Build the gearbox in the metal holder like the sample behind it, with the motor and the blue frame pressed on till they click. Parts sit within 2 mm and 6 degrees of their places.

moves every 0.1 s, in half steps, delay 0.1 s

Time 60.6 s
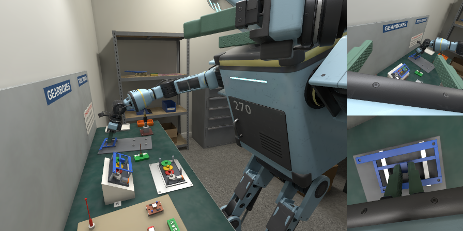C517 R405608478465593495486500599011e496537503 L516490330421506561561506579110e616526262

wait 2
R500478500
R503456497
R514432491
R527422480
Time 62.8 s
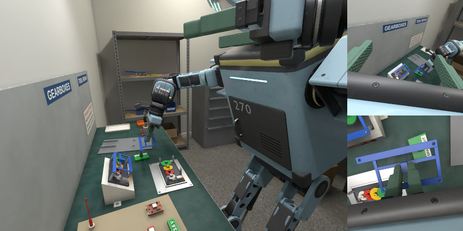C517 R473585429466594492476499597011e498531509 L516490330421506561561506579110e616526262

R579508442502496499500e467520439
R578512444500496500500e472526436
R570524451499496498500e480532439
R562536459499496498500e486536443
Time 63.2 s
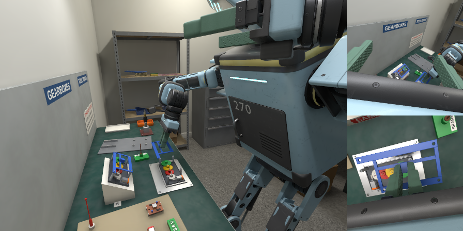C517 R490587417466594491473499596011e492536495 L516490330421506561561506579110e616525262

R541544472
R521544486
R507532495
R502518499
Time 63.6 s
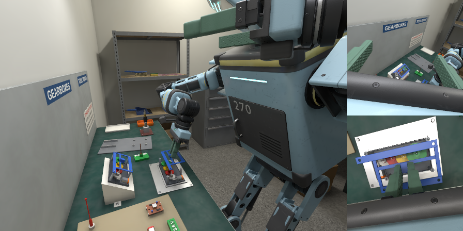C517 R497597412466594491472499596011e492543490 L516490330421506561561506579110e616526262

hold
R500502500
hold
hold
R489504498501500502500
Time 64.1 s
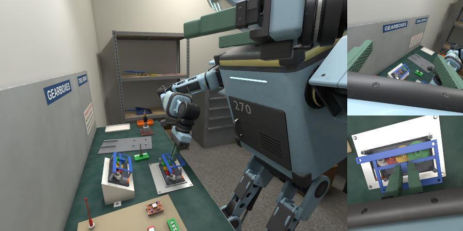C517 R497598411466594491472499596011e492543490 L516490330421506561561506579110e616526262

R479508495
R483510495501500502500
R492512496
R497512499
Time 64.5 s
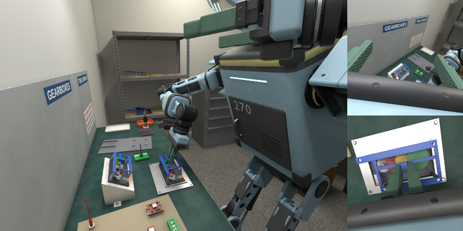C517 R494600411465593491472499596011e492544489 L516490330421506561561506579110e616526262

R500508500
hold
hold
hold
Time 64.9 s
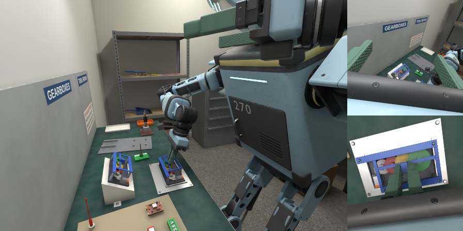C517 R494601411465593491472499596011e492545489 L516490330421506561561506579110e616526262

R500504500
R500510500
R501514502
R501520502
R501526502
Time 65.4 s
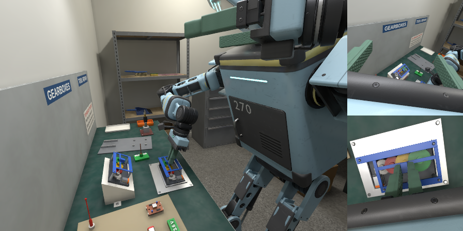C517 R494602410464593491472499596011e493545490 L516490330421506561561506579110e616526262

R501528502
R501530502
R501532502
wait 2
R501516502
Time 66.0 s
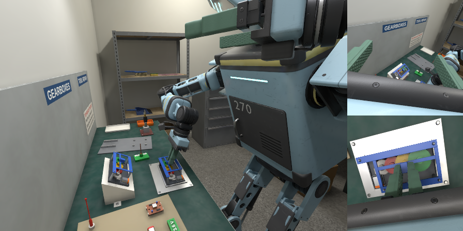C517 R494602410463593490472499596011e493545490 L516490330421506561561506579110e616526262

R501504502503500497515
R501500502
R500500500501500497500
hold
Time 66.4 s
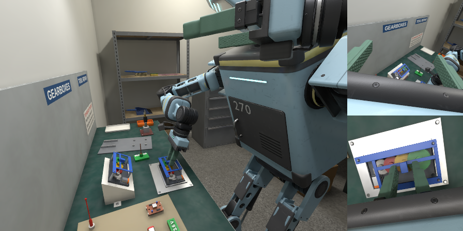C517 R494602411465593491472498596026e493546489 L516490330421506561561506579110e616526262

R500496500
R500482500
R502464499500500500508
R507446502
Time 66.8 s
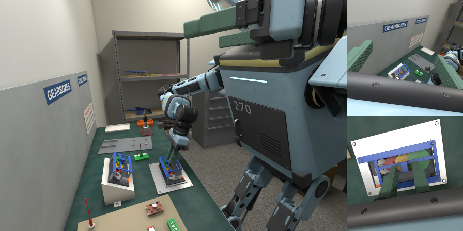C517 R494596411465593491472499596034e492544489 L516490330421506561561506579110e616526262

R512434504500500500512
R519428506e487462492
R521430505502500499506
R517442505
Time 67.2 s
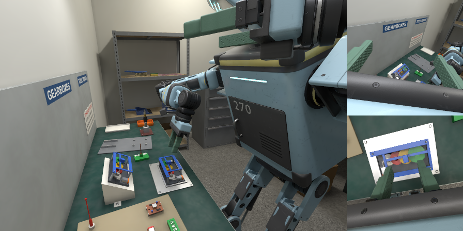C517 R498582412465593491472498596049e489536488 L516490330421506561561506579110e616526262

R514456503
R509474501
R503486501
hold
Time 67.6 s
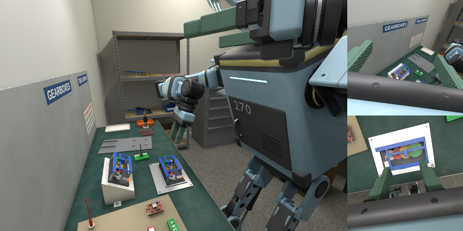C517 R500576412465593492472498596049e488533487 L516490330421506561561506579110e616526262

R500498500
hold
hold
R500502500
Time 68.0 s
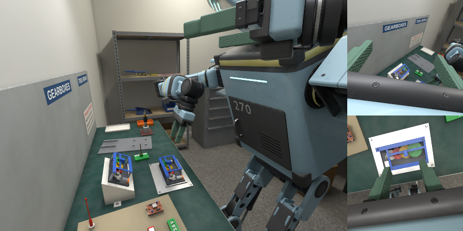C517 R500575412465593492472498596049e488533487 L516490330421506561561506579110e616526262

hold
hold
hold
hold
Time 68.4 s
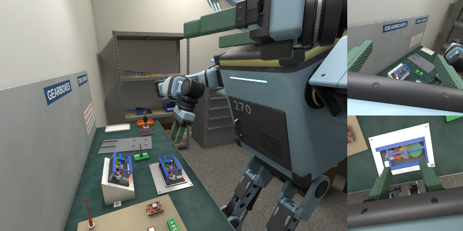C517 R500575412465593492472498596049e488533487 L516490330421506561561506579110e616526262

done
